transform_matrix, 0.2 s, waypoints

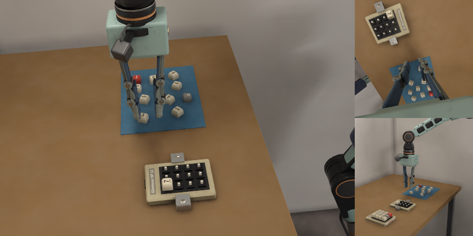R 625 56 78, 0 1 -100, 100 -2 0, 27. Base. Camera 592 695 590, -3 -76 -65, -100 7 -4
matrix: 0.025 1.000 -0.003 0.625 1.000 -0.025 0.013 0.056 0.013 -0.003 -1.000 0.078; gripper: 0.027
base: 0.000 0.000 0.000

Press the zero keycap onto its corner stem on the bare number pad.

matrix: 0.062 0.998 0.000 0.644 0.998 -0.062 0.007 -0.053 0.007 0.000 -1.000 0.060
